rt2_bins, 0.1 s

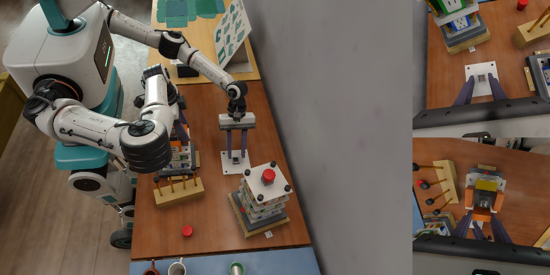R 363 -119 190, 25 0 -97, 1 100 0, 51. L 552 -139 49, -1 -44 -90, -100 2 0, 41. Base. Camera 391 -721 931, 5 61 -79, 100 -9 -1

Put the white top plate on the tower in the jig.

0 128 128 127 127 130 128 163 128 128 126 128 128 128 173 128 128 128
